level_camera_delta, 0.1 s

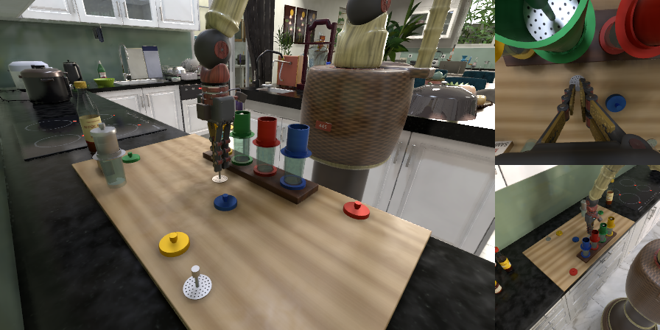R -76 276 593, 0 100 0, 69 0 -72, 9. Camera 341, 0 43 90, 100 -1 0

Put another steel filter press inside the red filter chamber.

R500492499500500500491
